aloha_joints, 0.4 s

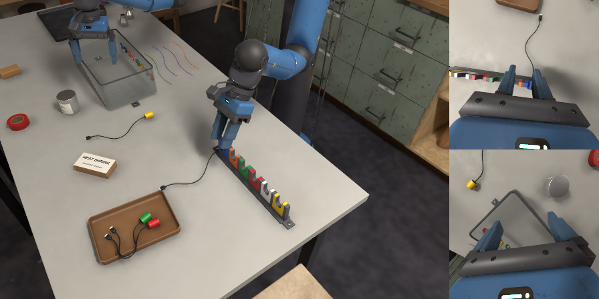R joints -11 39 79 0 -113 132, 646 -107 161, 9 3 -100, 86 -51 7, 94. L joints 20 4 119 5 -98 158, 502 354 107, 43 8 -90, -3 -99 -10, 36. Torso joints 708. Base. Camera 864 884 733, -40 -57 -72, -82 57 0
[0.356, 0.071, 2.085, 0.080, -1.709, 2.763, 0.38, -0.188, 0.684, 1.384, 0.008, -1.971, 2.296, 1.00, 0.708, 0.000, 0.000, 0.000]

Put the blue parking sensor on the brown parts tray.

[0.341, -0.149, 2.237, 0.043, -1.630, 2.777, 0.38, -0.188, 0.685, 1.381, 0.008, -1.969, 2.296, 1.00, 0.708, 0.000, 0.000, 0.000]
